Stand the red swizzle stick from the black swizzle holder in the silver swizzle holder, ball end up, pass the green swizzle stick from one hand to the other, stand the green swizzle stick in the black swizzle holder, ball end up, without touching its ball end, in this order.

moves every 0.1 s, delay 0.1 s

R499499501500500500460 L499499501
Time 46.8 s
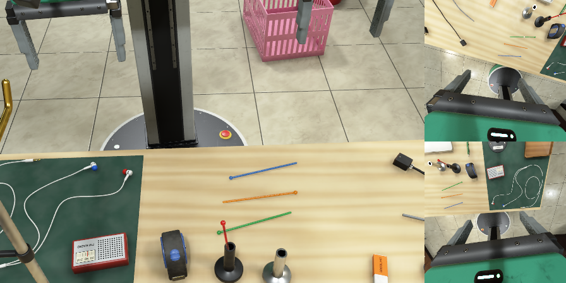C547 R451592380500600500401500484110e363551406 L549598401500600500401500484110e613555467

R502503499498500500460
R507508497495500499460
R514515494490500498460
R521522489485499497500
R526527486482499497500
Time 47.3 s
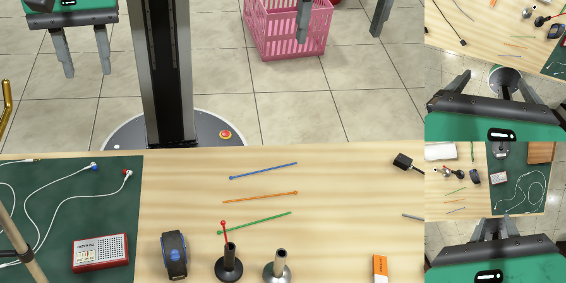C547 R457599376502599486401500484040e365553404 L549598401500600500401500484110e613555467

R528530485481500497500
R528530485481500496500
R528530485480499496500e520512491
R528529485480499496500e522512491
R529529486480499496500
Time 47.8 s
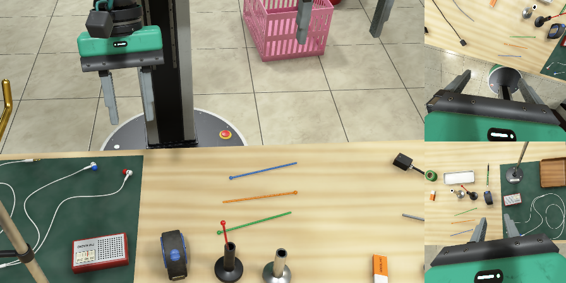C547 R472615368508588454401500483040e375558399 L549598401500600500401500484110e613555467

R529529486480499496500
R529529486480500496500
R528528486480500496500
R528527486480499496500e531526493
R527527486480499496500e534527495 Le499500498
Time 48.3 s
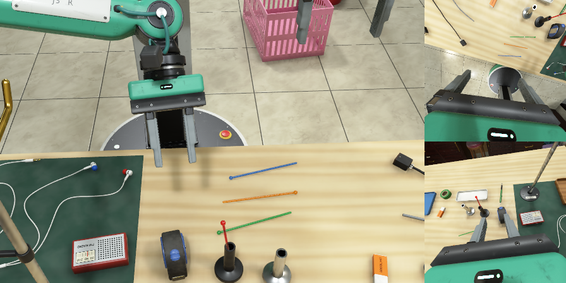C547 R488630360514566426402501482040e390570395 L549598401500600500401500484110e613554467

R527528487480500496500e535529497 Le499504498
R527529488480500497500e536533499
R526524488481500497500e534530501
R521521491484499497500e529528503
R515514494488499497500e523522504
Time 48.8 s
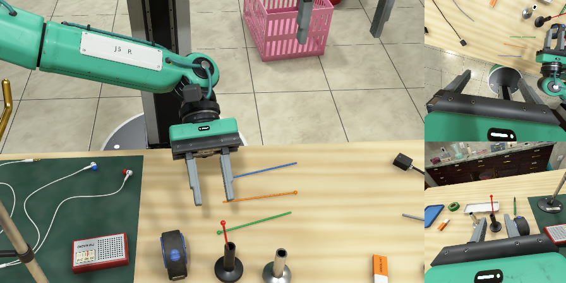C547 R502645353517537409402500481040e408585395 L549598401499600500401499484110e613555467

R508507496492500498500
R502503499
hold
hold
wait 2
R498498501
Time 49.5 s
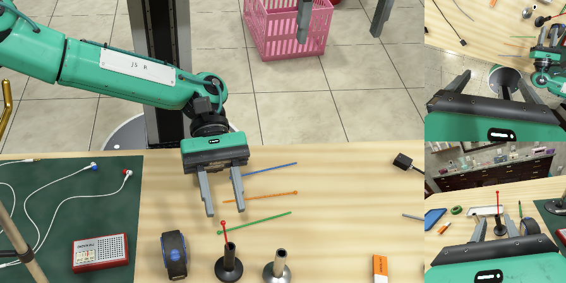C547 R504647352518531407402500481040e411589396 L549598401499600500401500484110e613555467

hold
R498498501
hold
hold
R499499499
R501501491
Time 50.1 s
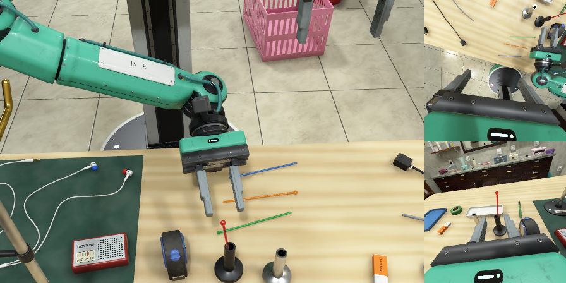C547 R504646352518531407402500481040e411588396 L549598401499600500401500484110e613554467

R502503483
R503505477e507504501 L499499501
R504506474e508503501
R504506476500500501500e509503501
R502505482e508503501
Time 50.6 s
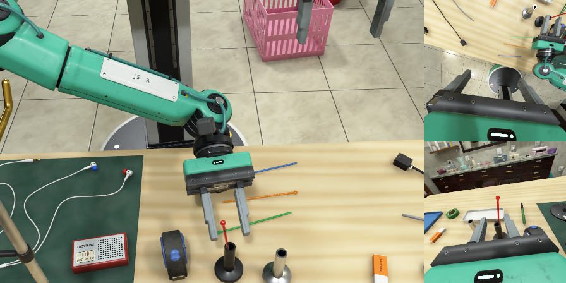C547 R506650340517531407402500482040e414590396 L549598401499600500401500484110e613555467

R501502491e504503501
hold
hold
R498499501500500499460
hold
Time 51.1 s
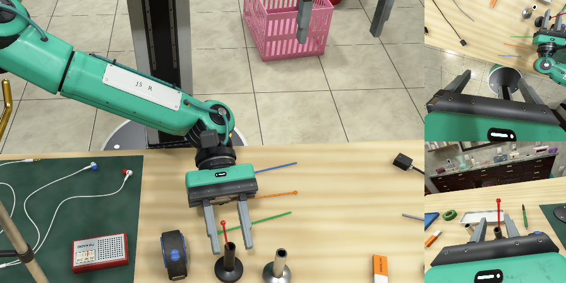C547 R507651337518531407402500481032e415591396 L549598401500600500401500484110e613555467

R499499500500500500500
hold
hold
hold
R499491502
R499481502499500500500
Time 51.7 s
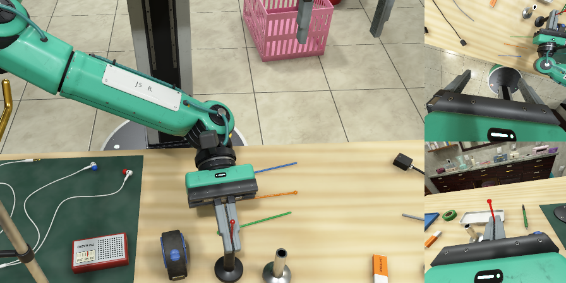C547 R507650337518531407402500481002e414590396 L549598401499600500401500484110e613555467

R499471501e497484497
R499465501499500499500e496479497
R499462501499500499500e494479498
R500462501499500500500e496480498
R512467499499497500500e505481499
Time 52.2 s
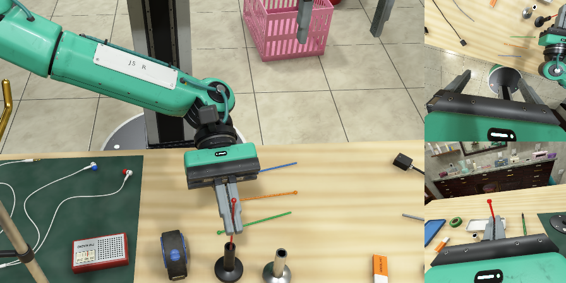C547 R507634337518530406402500481002e412579395 L549597401499600500401500484110e613555467

R526475497499493500500
R538488495499490500500
R541505496500489500500e523507504
R534509497500491500500e522508504
R522506499500493499500e514507503
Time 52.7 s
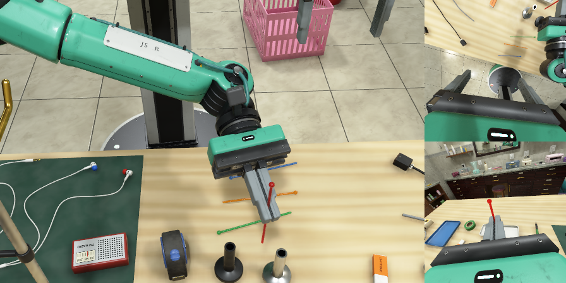C547 R524628335531529409405500468002e421578396 L549597401499600500401500484110e613554467

R510504501
R502499500
hold
hold
R499504502500500501500
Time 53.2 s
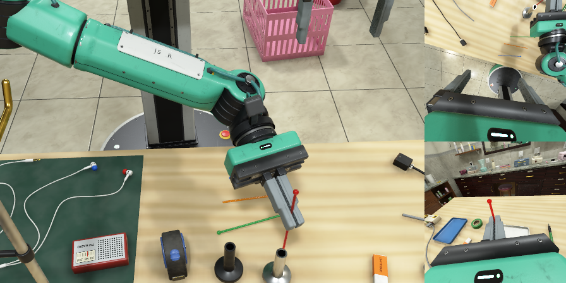C547 R528629335535529411407500463002e423579396 L549598401500600500401500484110e613554467

R498508502
R498511502
R498513501
R499518501e507511502
R500522500501500500500
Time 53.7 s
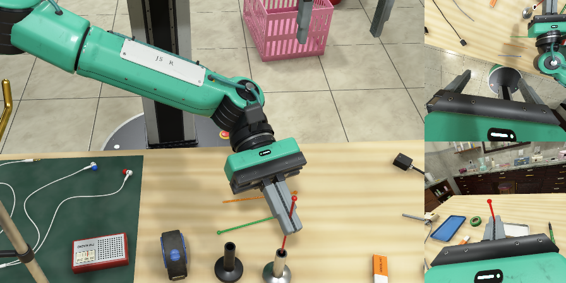C547 R528635335535529411407500463002e424583397 L549598401500600500401500484110e613554467

R500527500503500501500
R499529500504500501500
R498525500e508515504
R499518501502500501538
R499509501
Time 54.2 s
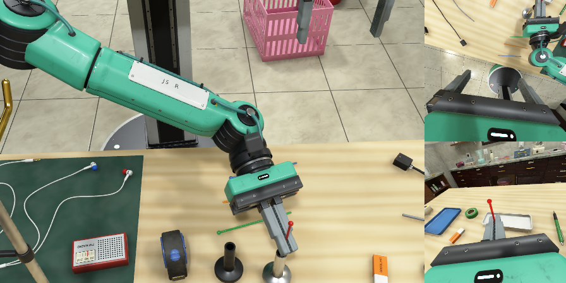C547 R528649334534533412407500464002e427591399 L549597401500600500401500484110e613554467

hold
hold
hold
hold
R496496508
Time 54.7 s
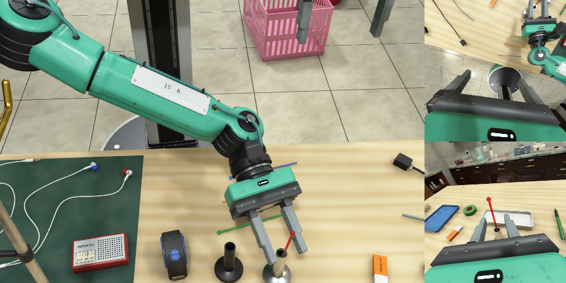C547 R528651335534534413407499463040e427591399 L549598401500600500401500484110e613554467

R493492517
R489487528500500499500 L498500501500501500500
R485484534e482489495 L497503499500503500460
R485484532500499497500e482491496 L494513494500508500460
R487485524500498495500e481495497 L491523489500514500460
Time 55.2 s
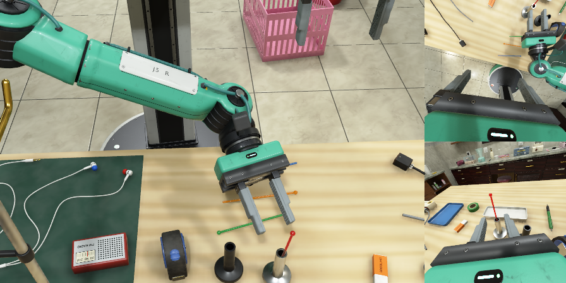C547 R522645348535534413407501463040e418587396 L548600400499600500401499489089e612555465

R489488517500498493500e481497497 L489529486500518500460
R491488514501498493500 L489530485499519500460
R491487513501498494500 L490528486499518500462
R491486513500498494500 L489527487500518500500
R491487514500497493500 L489528487500518499500e490511483
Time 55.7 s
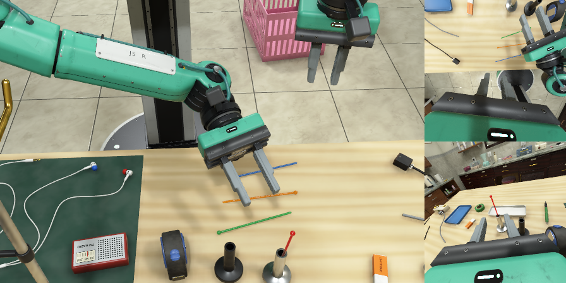C547 R518638356543530415410513459040e409586395 L543616392499600500403499523026e608562457

R490488513501497493500 L489529487499518500500e490509485
R490488513501498493500 L489529486499518500500
R491489513500498494500 L489529487500518500500
R491487513500498494500e487500501 L490527486500518500500
R491488513501498493500e487499501 L490528487499518500500
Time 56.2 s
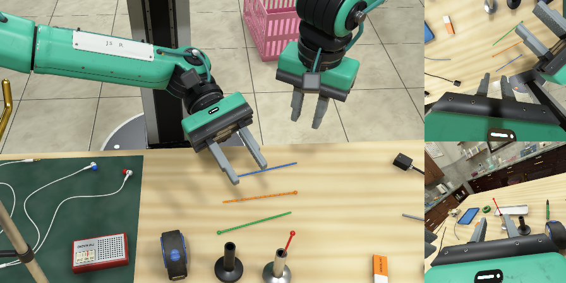C547 R513633363550526417414524456040e400586395 L538632384500600501416499554026e603568449

R491488513501498493500 L489528487499518500500
R491488514501497494500 L489529487499518500500
R491487513500497494500 L489528486499518500500
R491488513500498493500 L490528486500518500500
R491488513501498493500e486501502 L489528486500518500500
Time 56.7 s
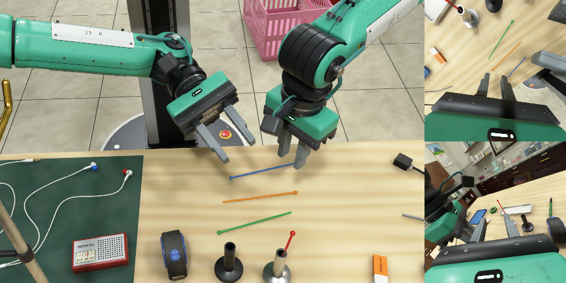C547 R509626369556521420419535452040e391587396 L533648376500600500438499579026e596576442

R491487514501498493500 L489528486499518500500
R491488513500498494500 L490527487499517500500
R492490512500498495500 L491525489499516500500
R493491509500498496500 L493519491499513500500
R496493507500499497500 L496513494499508500500e490506493
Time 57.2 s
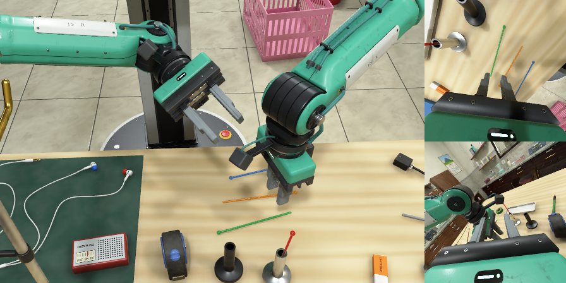C547 R504621375561516422425543450040e384588397 L528662369500600500465500594026e589583436

R498496504500499498500 L497505497500504500500e493502495
Le496500497
hold
hold
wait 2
R500500502 L499498502
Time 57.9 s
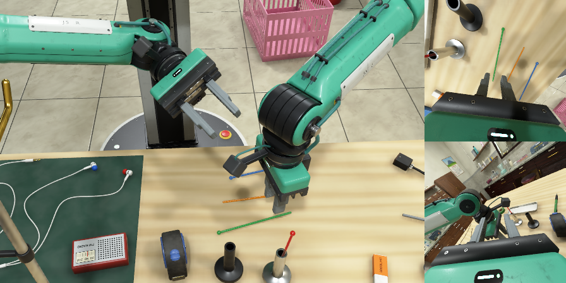C547 R504620376562515423426544449040e383588397 L528663368500600500468500595026e587583435

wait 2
L500499501
hold
L500500501
L501508501
L502517501
L503523501
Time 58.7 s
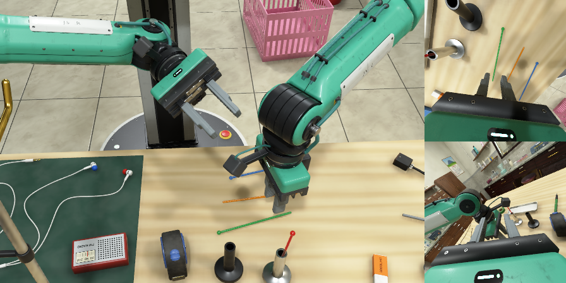C547 R504621376562515423426544449040e383588397 L528666369500600500468500595026e587585435

L502523501
L501519501499500499500
L500514501
L499507501
hold
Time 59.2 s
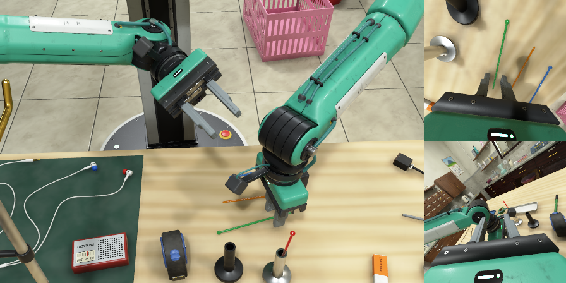C547 R504621376562515423426544449040e383588397 L529676369501600500468500595026e586590435

L500500500500500500474
hold
hold
hold
hold
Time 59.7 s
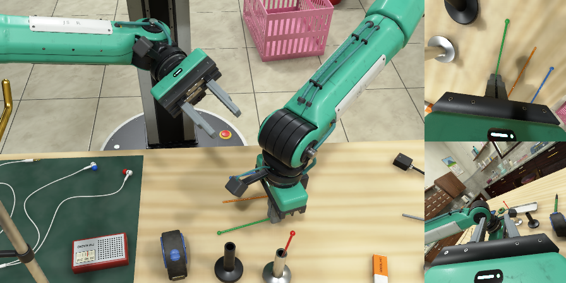C547 R504621376562515423426544449040e383588397 L529676369501600500468500595003e586590435

hold
L499492501
L499483501500500501500e503492501
L497473501498500506500e510488505
L495470502497500511500
L494473502495500515500
R500499501 L493479501495500517500
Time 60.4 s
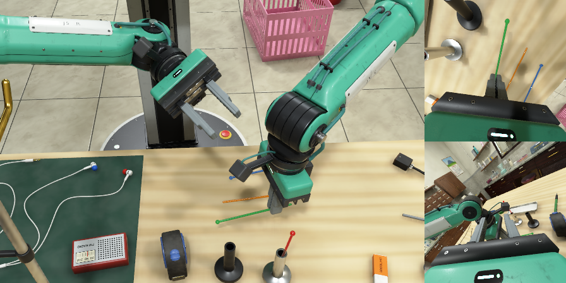C547 R504621376562515423426544449040e383588397 L528665369490599496468500595003e593586440

L493483501495500518500
R500500500 L492483501495501518500
R500500501500501500500 L492482501494500518500
L492481501494500518500
L493481501494500518500e513509518
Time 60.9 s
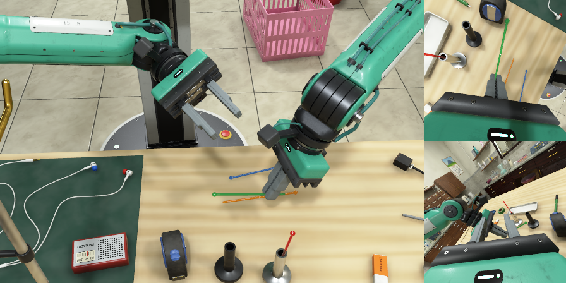C547 R505621376561515422426544450040e384589397 L524656369459590486468500595003e602591451

L493481501494500518500e511511517
R499500500 L493481501495500518500e509513516
L493481501495500518500e507515515
L493480501494500518500e506515515
R499500501 L493480502494500518500
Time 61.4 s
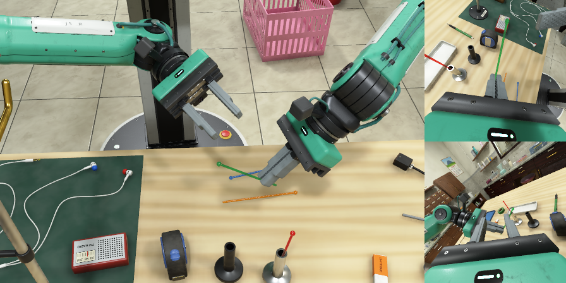C547 R505621376561515422426544450040e384589397 L521646369433571478468499595003e607597460

L494481502494500517500
L494482501495500516500
L495485501496500513500
L497490501497500509500
L498494501
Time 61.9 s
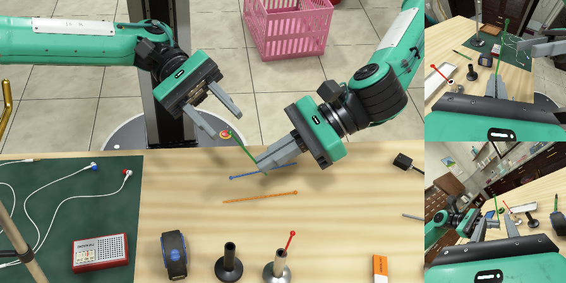C547 R505621376561515422426544450040e384589397 L518638369416547472468499595003e608605466

hold
L499499501
hold
hold
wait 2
R498499501
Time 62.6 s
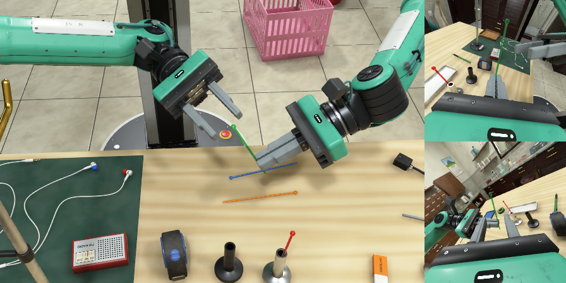C547 R505621376561515422426544450040e384589397 L518637369416545472468500595003e608605466

hold
hold
hold
R505500493500500502500e508495498
R512501486e512492496
R516502481500499502500e514496497
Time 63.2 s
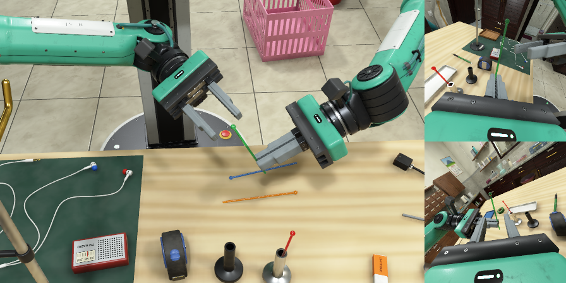C547 R506621374561516422425543450040e386587397 L518637369416546472468500595003e608605466

R516503481e515499498
R514503482e513500498
R511502486e510499498
R506501492e506500499
Re502501500
